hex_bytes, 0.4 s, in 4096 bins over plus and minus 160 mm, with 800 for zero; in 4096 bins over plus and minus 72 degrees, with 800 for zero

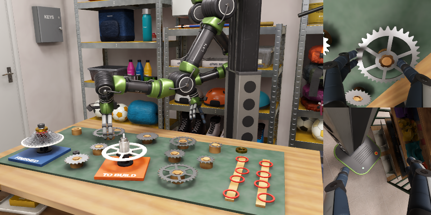R 218 508 1703, 8 82 -56, -58 -42 -70, 126, tips 0 -75 146, 12 74 147, -12 74 147. L -238 406 1189, 0 100 -2, -12 2 99, 89, tips 0 54 145, 12 -52 147, -12 -52 146. Base. Camera 1352, 0 24 97, 100 2 0

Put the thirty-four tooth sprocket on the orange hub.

8008008008008008000008008008008008008008008008009BA6E649F868917832682800800800800800800800800800800800800
